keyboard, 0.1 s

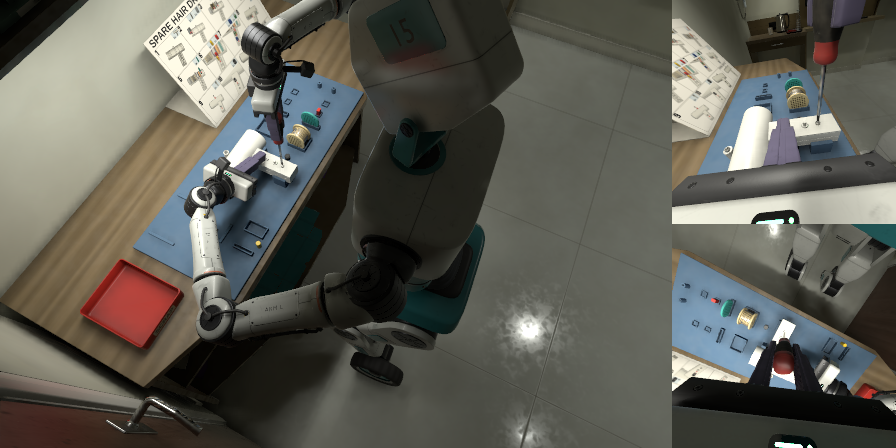R -143 863 675, 0 100 0, -14 0 -99, 29. L -208 1007 693, 41 44 80, 89 0 -46, 0. Base. Camera 1091, 0 90 44, 100 0 0

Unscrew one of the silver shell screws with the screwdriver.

R> s1 e13 x29
